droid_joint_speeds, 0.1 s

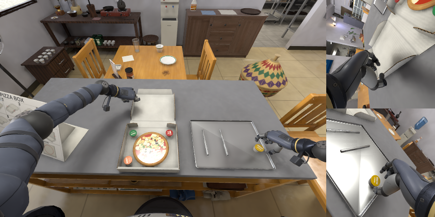R joints -4 87 -36 93 137 -17 -68, 423 -479 55, 8 4 -100, 89 45 9, 33, tips 15 13 125, 15 79 125, 6 44 74, -10 40 66, -22 39 60. L joints 62 35 -78 53 114 -43 -98, 686 220 67, 42 1 -91, -9 100 -3, 14, tips 17 -26 106, 17 -67 107, 6 -43 74, -10 -41 66, -21 -39 60. Torso joints 832. Base. Camera 127 3 678, 64 2 -77, 4 -100 0

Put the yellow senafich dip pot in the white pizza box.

[0.04, -0.29, -0.01, -0.23, -0.17, -0.05, -0.07, 0.71, 0.001, 0.020, 0.000, 0.000, -0.024, 0.000, 0.000, 0.000, 0.000, 0.000, 0.000, 0.000, 0.000, 0.000, 0.000, 0.00, 0.01, 0.00, 0.01, 0.00, 0.00, 0.00, 0.85, 0.000, 0.000, 0.000, 0.000, 0.000, 0.000, 0.000, 0.000, 0.000, 0.000, 0.000, 0.000, 0.000, 0.000, 0.000, 0.000, 0.000, 0.000, 0.00]
